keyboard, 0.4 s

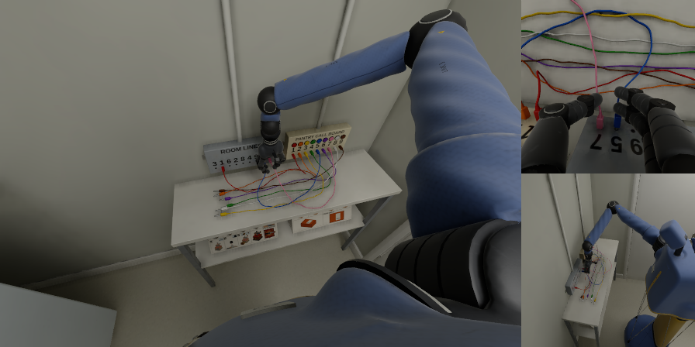R 47 672 643, 4 99 13, -96 8 -26, 19, tips 0 -21 177, 15 20 178, -15 20 178. Base. Head -22 48. Camera 795, 0 75 67, 100 0 0

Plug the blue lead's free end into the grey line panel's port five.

> a4 r1 w15
